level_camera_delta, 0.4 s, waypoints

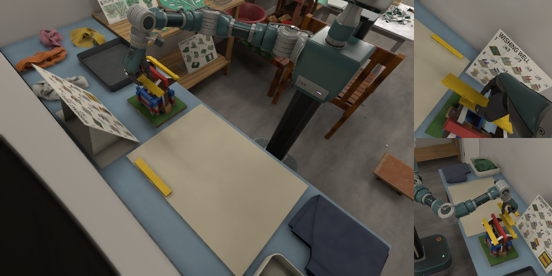R -215 585 679, 19 96 19, -67 27 -70, 14, tips 15 26 124, 15 67 125, 7 44 72, -10 41 64, -21 40 58. Base. Camera 835, 5 82 57, 100 -6 0

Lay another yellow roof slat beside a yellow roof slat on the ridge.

R479487571506500495496t500503500i500498499m500500500r500500500l500500500 B500500500
